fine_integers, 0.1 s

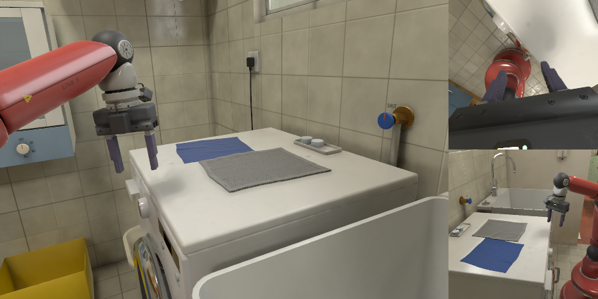R 405 -68 919, 3 -6 -100, 29 -95 6, 63. Camera -77 -450 1117, 89 35 -29, 35 -94 -5
40465,-6751,91905,30465,4561,328,6299

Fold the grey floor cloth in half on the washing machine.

43812,-10345,92141,29695,6730,582,4799
